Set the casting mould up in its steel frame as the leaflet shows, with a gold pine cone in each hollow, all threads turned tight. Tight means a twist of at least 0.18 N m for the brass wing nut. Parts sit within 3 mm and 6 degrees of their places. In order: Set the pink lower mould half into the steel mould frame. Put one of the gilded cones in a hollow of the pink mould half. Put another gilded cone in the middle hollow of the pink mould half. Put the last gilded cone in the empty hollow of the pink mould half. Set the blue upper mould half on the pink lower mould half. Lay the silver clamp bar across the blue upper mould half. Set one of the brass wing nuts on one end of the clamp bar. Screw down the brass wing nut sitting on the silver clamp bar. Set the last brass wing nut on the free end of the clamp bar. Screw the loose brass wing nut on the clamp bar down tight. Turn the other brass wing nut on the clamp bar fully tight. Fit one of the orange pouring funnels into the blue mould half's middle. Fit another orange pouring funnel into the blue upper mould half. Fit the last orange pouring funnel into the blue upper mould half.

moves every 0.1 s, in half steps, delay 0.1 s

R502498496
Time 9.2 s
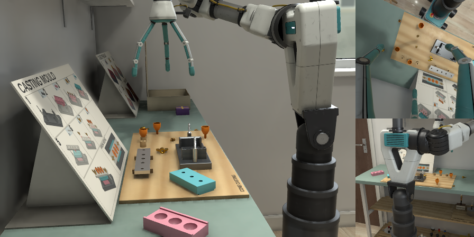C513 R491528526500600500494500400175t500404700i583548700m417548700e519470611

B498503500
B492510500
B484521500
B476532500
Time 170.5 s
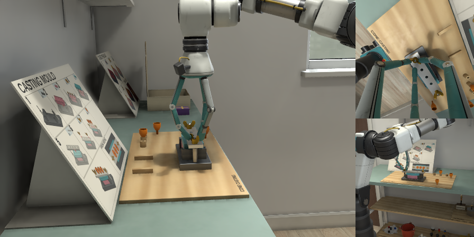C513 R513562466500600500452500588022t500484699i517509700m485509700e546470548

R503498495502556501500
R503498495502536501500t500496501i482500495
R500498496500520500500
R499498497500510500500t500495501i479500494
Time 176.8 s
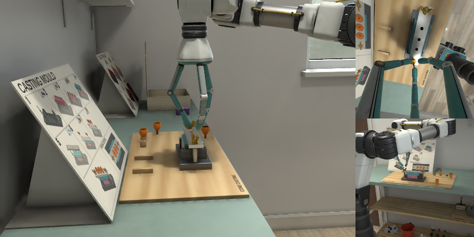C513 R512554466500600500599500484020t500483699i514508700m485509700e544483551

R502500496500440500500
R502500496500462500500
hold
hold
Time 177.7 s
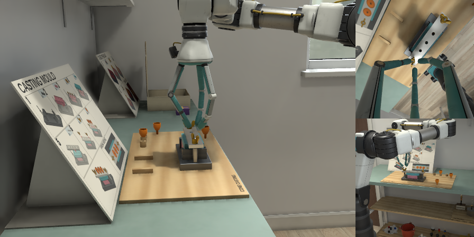C513 R512555466500600500598500518020t500483699i514508700m485509700e544485552

R501524498500474500500
R501530498500478500500e500516504
R501534498500484500500
R503530499
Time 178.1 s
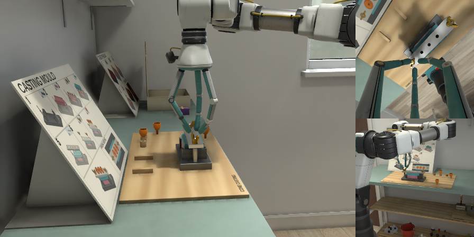C513 R512558466500600500596500529020t500483699i514508700m485509700e544487552

R504522497
hold
hold
hold
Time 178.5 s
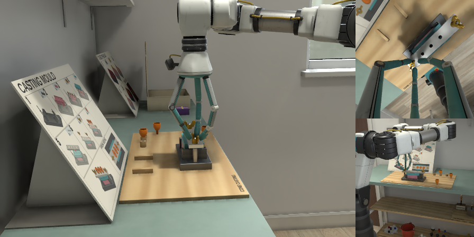C513 R512562466500600500595500531020t500483699i514508700m485509700e544489552

hold
R504498497502522501500
R504498497502546501500
R506496496500564500500
R506496496500572500500
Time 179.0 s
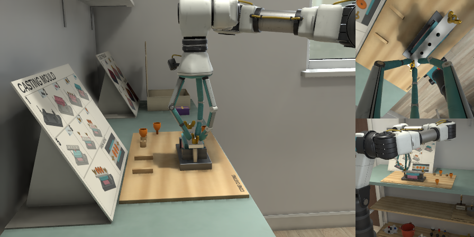C513 R512562466500600500599500514020t500483699i514508700m485509700e544489552

R507496494500572500500e503492504
R507498494500574500500
R507498494500574500500
R507498494500574500500
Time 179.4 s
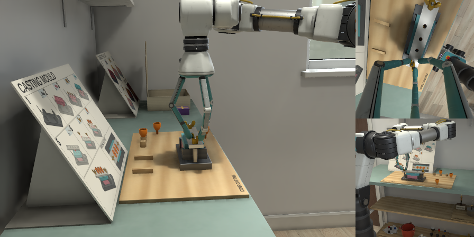C513 R513562465500600500597500475022t500481700i514508700m487511700e544488551

R505500494500574500500m498497500
R505500494500574500500m496496500
R507500494500576500500t500505499e501492498
R506500496500574500500t500507498m491495501
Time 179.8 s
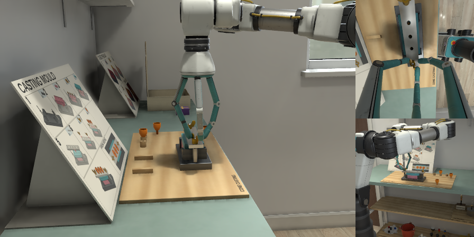C513 R513562464500600499580500440023t500478701i514508700m495514698e543487551

R503498499500498500500t500509498m489496502
Rt500510498m483491503
Rt500511497m480490503
Rt500511497m480490503
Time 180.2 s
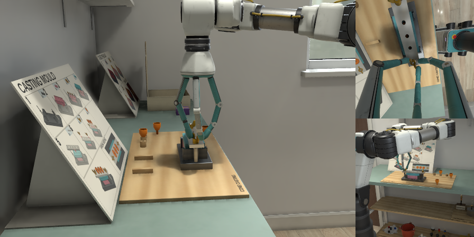C513 R513562464499600499580500440022t500479701i514508700m494514698e544487551

R501498498t500511497m479489503
Rt500512497m481492503
R502498496500508500500m480491503
R502498496500518500500t500513496m479491503
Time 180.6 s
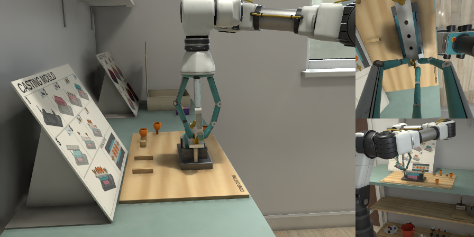C513 R513562464500600499581500441022t500480700i514508700m493515698e544487551

R503498495500520500500t500513496m477490503
Rt500514496m476489503
Rt500515496m474488503
Rm474487503
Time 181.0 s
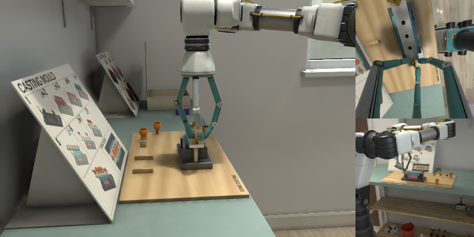C513 R512562464499600499576500435026t500486699i514508700m473505701e543487551

Rm505500499
Rm515505499
Rt500506498m515505499
R507498499500516500500t500505498
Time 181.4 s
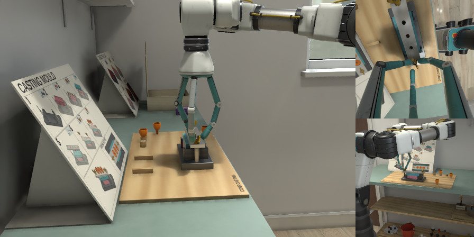C513 R512562464499600499575500434020t500487699i514508700m482508700e543487551

R508498497500538500500t500504498m503501499
R506498496500558500500t500504499
R506498496501568498500t500503499
R506498496501572498500
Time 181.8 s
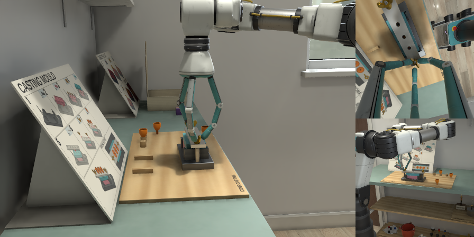C513 R512562464499600499561500421018t500487699i514508700m485509699e543487551

R506498496501574498500t500502499
R506498496502576501500e499492497
R505498498502576501500t500501500
R505498498500572500500t500499500
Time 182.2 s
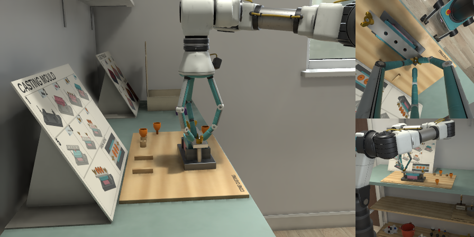C513 R512562463499600500527500404020t500487698i517507700m485509699e543486550

R506498496500564500500i495502499
R506498496500558500500t500497501i492503499
R506498496500556500500t500496501i489503498
R504498497500496500500t500495501i487503498
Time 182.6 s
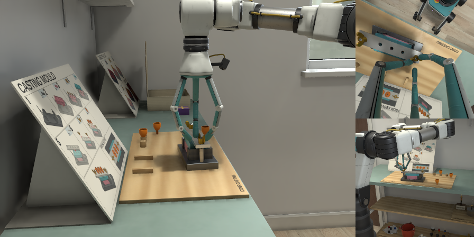C513 R512562463499600500493500400024t500488698i526503701m485509699e543485550

Rt500494501i482508497
Rt500493502i479509497
Rt500493502i479509497
Rt500492503i479505497
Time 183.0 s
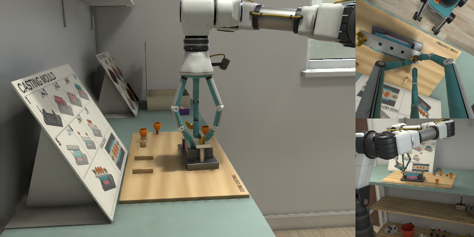C513 R512562463499600500499500400024t500487698i525504700m485509699e543486550

Rt500492502i478505496
R501498498500512500500t500491502i477506495
R498498499499522502500t500492502i477507495
R496498498499522502500i476508495
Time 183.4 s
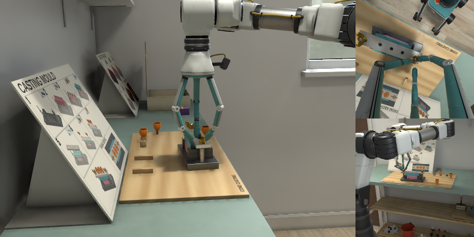C513 R512562463499600500496500400024t500484699i521505700m485509699e543486550

Ri475508495
Ri474509494
Ri474509493
R497498496500504500500i473509493
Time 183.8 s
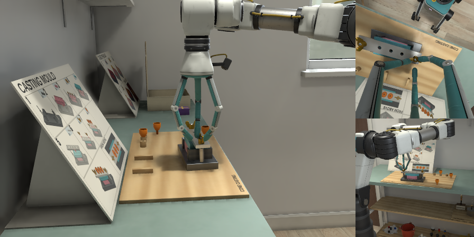C513 R512562463499600500490500400023t500483700i519507700m485509699e543486550

Ri473509493
Ri473509493
Ri472509492
R497498496501510503500
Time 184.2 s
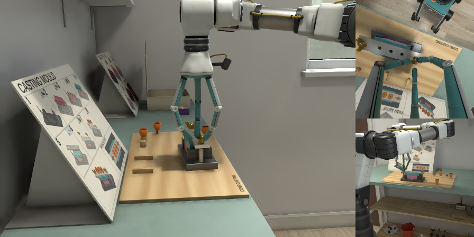C513 R512562463499600500490500401023t500483700i518507700m485509699e543486549

R497498496501518503500i471509492
R497498496499518502500
Ri470509491
hold
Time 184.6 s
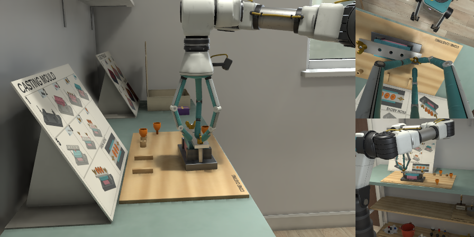C513 R512562463499600501484500401022t500483700i517508700m485509699e543486549

hold
Ri471509491
Ri470509491
Rt500493501
R498496495499510502500
R498496495499516502500e502494501
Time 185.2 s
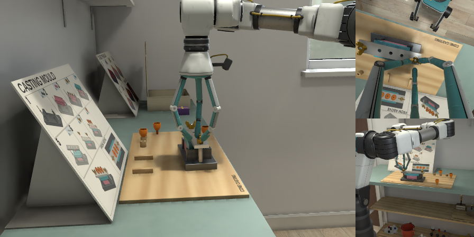C513 R512562463499600500483500402022t500483699i516509700m485509699e543486549

R498496495499518502500i469508491
Ri469509491
hold
Ri467509490
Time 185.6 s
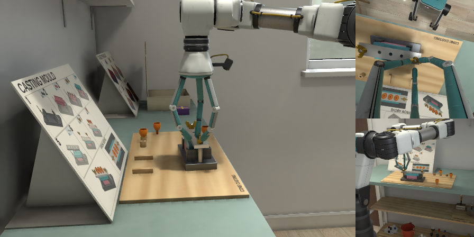C513 R512562463499600500476500403023t500483699i517508700m485509699e543485549

hold
Ri466509490
R500498496500504500500t500493502i466509489
R500498496500496500500
R500498496500484500500i465509489
R500498496499466502500
R502496496499452502500i465509489
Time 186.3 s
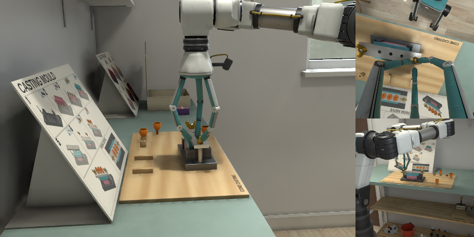C513 R512562463499600501480500402022t500483699i516509700m485509699e543485549

R499496497499446502500
R501494498500446500500i469506489
R498486499500446500500i471504489
R500478500500444500500i474504489e506490507
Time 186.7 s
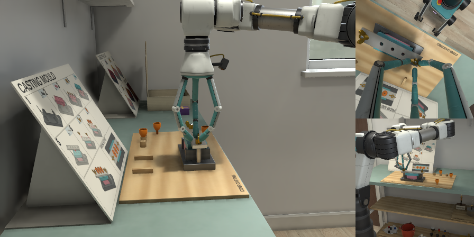C513 R512562463499600500507500400021t500482700i508513699m485509699e543487550

R498468499499456502500i477503490
R501466498t500504499i493499497m502500500
R503472499t500506499i516496507
Ri525494510
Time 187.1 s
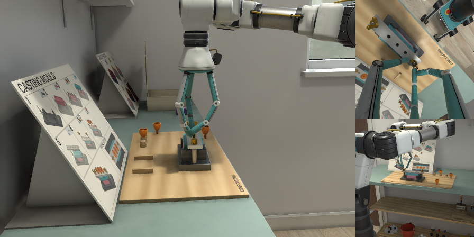C513 R512558463499600499532500405029t500479701i485519690m484508700e543484550

R501490498500498500500t500503499i523495507
Ri515494503
hold
hold
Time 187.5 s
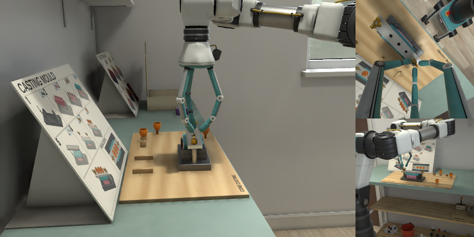C513 R512556464499600499533500406021t500483699i512512699m485509700e543484550

R504488502502498501500
R503480508502492501500
R503478521502470501500
R502484534500446500500
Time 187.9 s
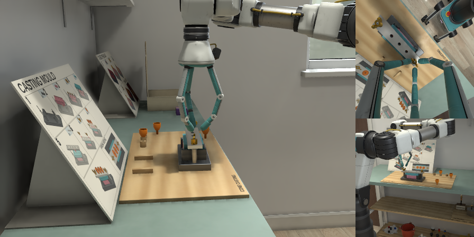C513 R512555464498600500535500406021t500483699i515509699m485509700e544483550

R503492546501424498500
R503496555501414498500
R504498557503410499500e531516548
R503500559503408499500e534510549
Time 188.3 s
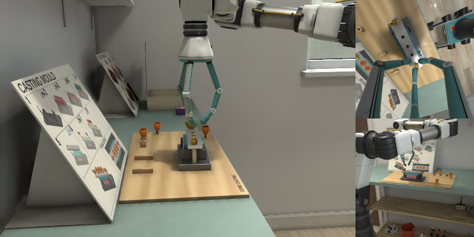C513 R512553471499600499568500427021t500483699i515509699m485509700e548485557

R503500559502408501500
R503500559502408501500
R503500559502408501500
R502500561503406499500
